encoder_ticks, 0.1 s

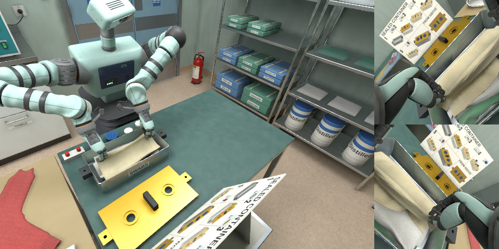R joints 107 89 -96 125 -130 69 -131, 502 -261 922, -9 0 -100, 100 1 -9, 0, tips 13 33 103, 19 42 105, 3 42 104. L joints 134 26 -111 98 103 -67 123, 502 -66 917, -9 0 -100, -100 -1 9, 0, tips 11 -27 104, 17 -36 103, 3 -37 105. Torso joints 170. Base. Camera 1055 -359 1517, -55 52 -65, 64 76 6
3268,3056,960,3474,574,2837,558,0,13,33,103,19,42,105,3,42,104,3577,2339,787,3167,3223,1280,3444,0,11,-27,104,17,-36,103,3,-37,105,170,0,0,2048

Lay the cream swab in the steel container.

3271,3052,958,3466,610,2851,530,0,15,46,98,17,33,101,4,38,102,3572,2347,800,3167,3266,1276,3413,0,14,-43,99,16,-28,100,4,-33,103,170,0,0,2048
